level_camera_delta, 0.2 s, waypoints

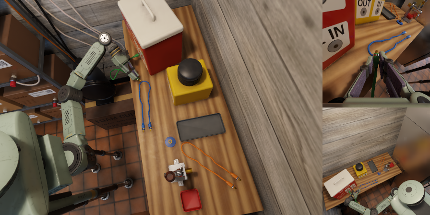R -234 843 506, 55 58 -60, -53 -32 -79, 15. Base. Camera 1767, -9 94 33, 100 9 0

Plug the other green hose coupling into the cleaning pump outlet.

R521485487506485497485 B500500500
